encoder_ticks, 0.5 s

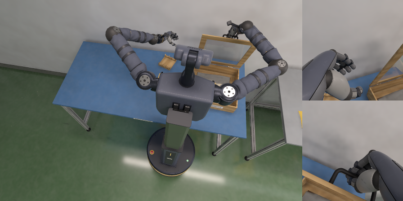R joints 103 54 -94 93 80 -61 48, 634 -245 1326, 0 21 -98, 100 -1 0, 0, tips 15 43 123, 22 50 125, 4 49 124, -12 47 122, -28 50 109. L joints 127 48 -147 115 164 12 -6, 564 127 1276, 11 -69 -72, -98 2 -18, 44, tips 15 -17 124, 21 -76 125, 4 -76 125, -13 -77 122, -28 -79 109. Torso joints 933. Base. Camera -513 24 2341, 45 14 -88, 23 -97 -4
3217,2657,981,3103,2963,1351,2592,0,15,43,123,22,50,125,4,49,124,-12,47,122,-28,50,109,3489,2599,377,3360,3910,2182,1982,44,15,-17,124,21,-76,125,4,-76,125,-13,-77,122,-28,-79,109,933,0,0,2048

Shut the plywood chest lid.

3217,2651,982,3094,2964,1349,2589,0,18,61,115,20,38,120,4,47,123,-12,47,122,-28,49,109,3491,2600,376,3363,3908,2183,1983,45,15,-17,125,21,-77,125,4,-76,125,-13,-77,122,-28,-79,109,933,-3,0,2048
